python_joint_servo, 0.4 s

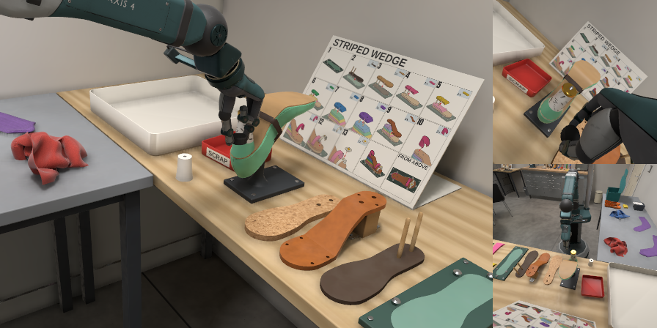R joints 11 26 83 34 5, 698 -104 962, 2 5 -100, 97 -26 0, 14, tips 14 27 124, 16 66 125, 6 45 63. Torso joints 474. Camera -38 -565 1326, 77 46 -44, 54 -84 8
arm.servo_j([0.189, 0.455, 1.440, 0.596, 0.088])
arm.gripper.move(0.014)
arm.move_thumb(0.014, 0.027, 0.124)
arm.move_index(0.016, 0.066, 0.125)
arm.move_middle(0.006, 0.045, 0.063)
torso.move(0.474)

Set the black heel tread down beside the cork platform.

arm.servo_j([0.189, 0.502, 1.632, 0.355, 0.145])
arm.gripper.move(0.000)
arm.move_thumb(0.015, 0.039, 0.121)
arm.move_index(0.017, 0.054, 0.122)
